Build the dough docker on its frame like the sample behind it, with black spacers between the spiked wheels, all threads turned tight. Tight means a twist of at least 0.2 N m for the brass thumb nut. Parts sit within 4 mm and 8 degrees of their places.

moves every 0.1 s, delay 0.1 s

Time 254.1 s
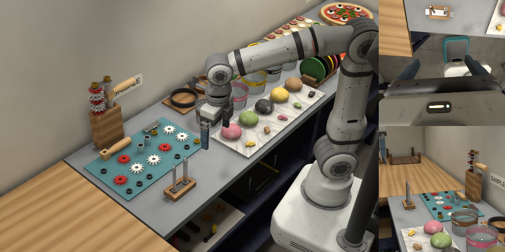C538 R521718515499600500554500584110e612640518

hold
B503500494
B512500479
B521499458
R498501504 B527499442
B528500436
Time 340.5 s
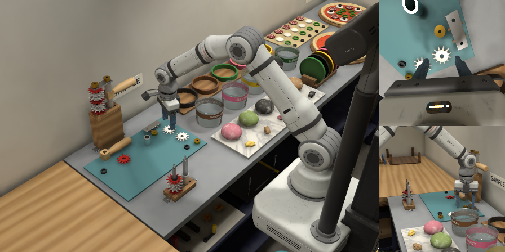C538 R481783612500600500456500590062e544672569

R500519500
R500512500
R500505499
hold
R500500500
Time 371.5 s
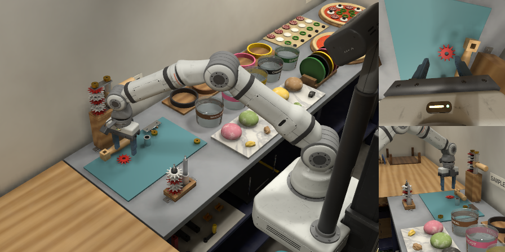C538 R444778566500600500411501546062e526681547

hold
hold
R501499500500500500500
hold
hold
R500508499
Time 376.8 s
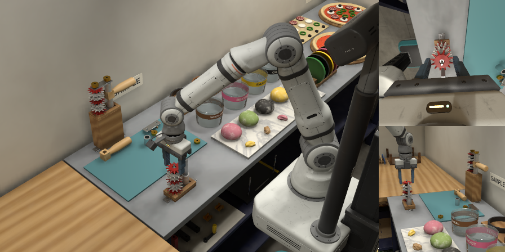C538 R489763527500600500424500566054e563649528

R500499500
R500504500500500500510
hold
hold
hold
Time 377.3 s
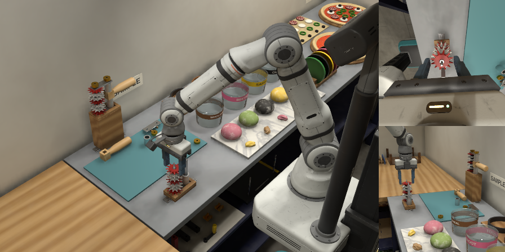C538 R489763527500600500424500566061e563649528

hold
hold
R500488500
R498477502500500500472
R486473510501500500500
R471479520502500499500
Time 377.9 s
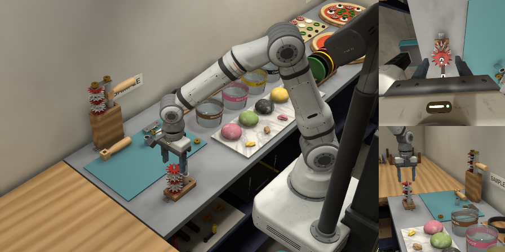C538 R489759527500600500424500566064e565648528

R459493528502501498500
R455506531502501497500
R454514532502500498500
R453516531502500499500
R454516531502500499500
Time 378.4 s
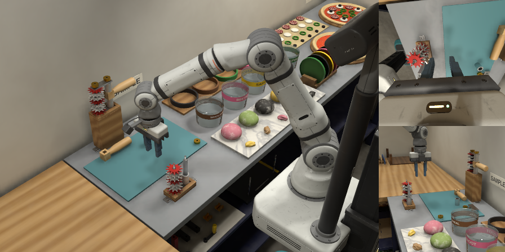C538 R469756540504600503425501566036e550656532

R454516531503500498500
R454516532503500498500
R454516531503500499500
R454516532502501499500
R455516530502500499500
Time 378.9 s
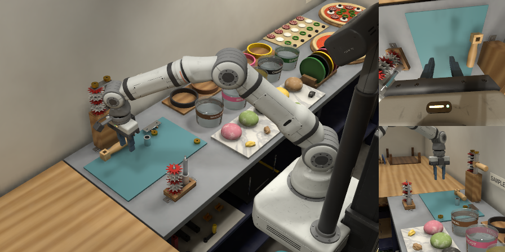C538 R448763555507600507425501566036e528676539

R460516526502500499500
R467514522502500499500
R472514518502500499500
R480519513
R488522508
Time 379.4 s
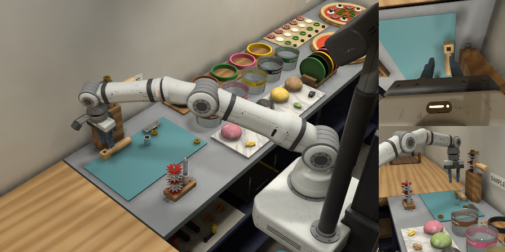C538 R426772569510599510425501567036e512708546

R496513504
R499505501
hold
hold
hold
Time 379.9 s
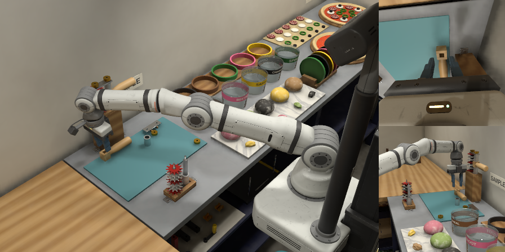C538 R423778571510599511425500567036e509719547

R500499500
R500503500
R500510500
R500516499
R500519499
R500517500
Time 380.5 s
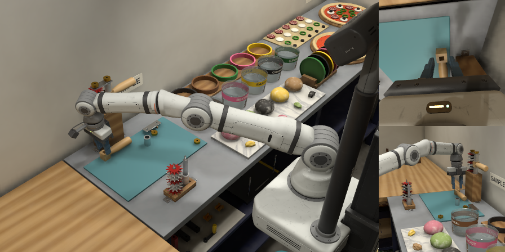C538 R423783571510599511425500567036e509719547

R500513500
R500507500
hold
R500500500
R500500500500501500483
hold
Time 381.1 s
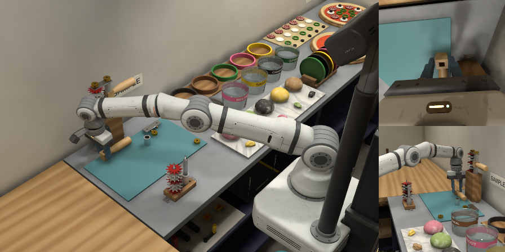C538 R423787571510599511425500567036e508721547

hold
hold
hold
hold
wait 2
R501487500
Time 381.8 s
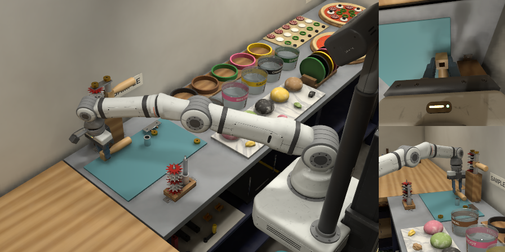C538 R423788571510599511426500567028e508722547

R501473500
R503457499
R508453497
R516461492
R526476488501499500500
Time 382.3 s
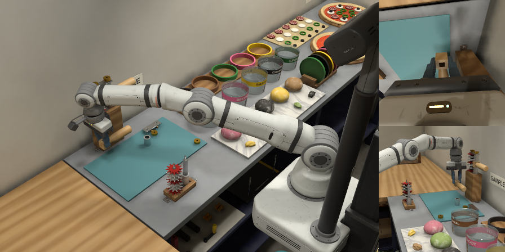C538 R425771570510599511426500567028e510714546

R530485486
R536486483
R545486479
R552485476
R554485476
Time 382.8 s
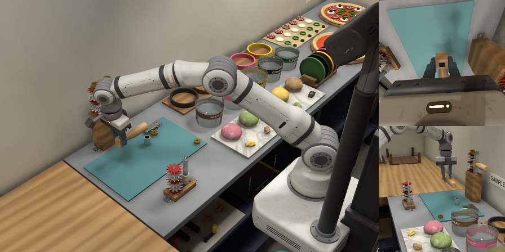C538 R441764563509599512425499567028e524682541

R553486476
R552487476
R552486476500499499500
R552486476
R552486476
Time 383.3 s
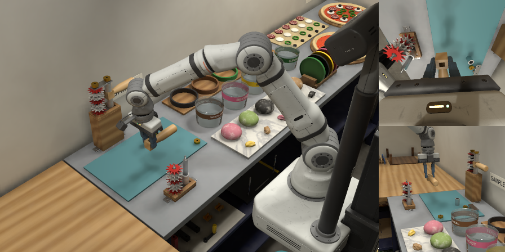C538 R470756550509599512425499566028e546659535

R552486476
R548488478
R543491480
R531499486
R518508492
